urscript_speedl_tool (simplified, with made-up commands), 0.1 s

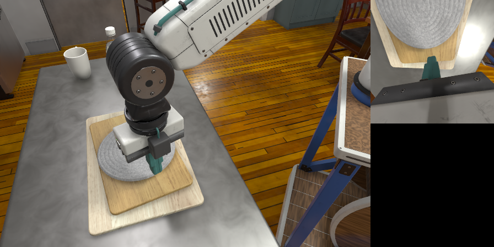R -68 408 305, 0 100 0, 84 0 54, 0. Camera 1320, -1 69 72, 100 2 0

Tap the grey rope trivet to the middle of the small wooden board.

speedl(in_tool([-0.014, 0.102, -0.188, 0.03, 0.01, 0.00]), a=5)
rq_move(162)
